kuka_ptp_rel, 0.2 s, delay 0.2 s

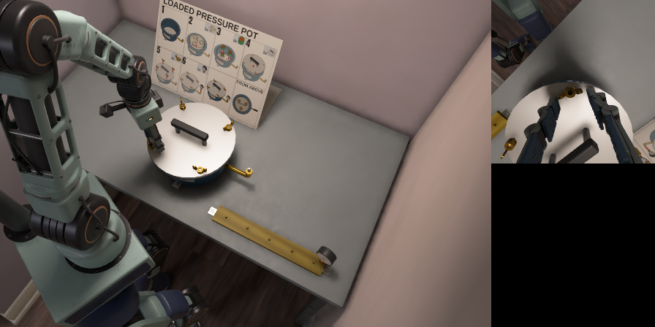R joints -34 14 5 137 -2 30 45, 282 200 153, 0 0 -100, 8 100 0, 49. Torso joints 402. Camera 124 -408 1072, 30 37 -88, 78 -62 0

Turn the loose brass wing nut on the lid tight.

PTP_REL {A1 0.13, A2 0.28, A3 -0.03, A4 -0.37, A5 0.11, A6 0.18, A7 -0.27}
GRIP(8.0)
